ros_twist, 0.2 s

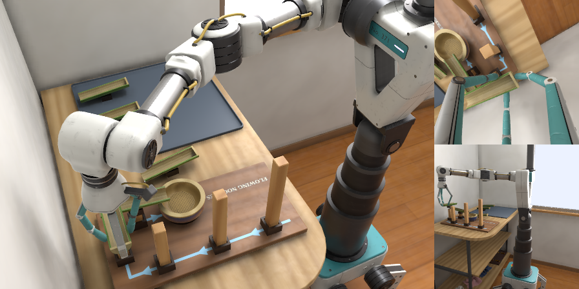R 723 74 967, 1 -2 -100, 88 48 0, 45, tips 0 -29 199, 25 14 199, -26 15 199. Base. Camera 731 590 1726, -28 -64 -71, -92 40 0

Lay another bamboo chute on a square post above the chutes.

twist: {linear: {x: -0.004, y: 0.001, z: -0.007}, angular: {x: 0.00, y: 0.00, z: 0.00}}
gripper: {position: 0.031}
thumb: {thumb_x: 0.000, thumb_y: 0.000, thumb_z: 0.000}
index: {index_x: 0.000, index_y: 0.000, index_z: 0.000}
middle: {middle_x: 0.000, middle_y: 0.000, middle_z: 0.000}
cmd_vel: {linear: {x: 0.000, y: 0.000}, angular: {z: 0.00}}
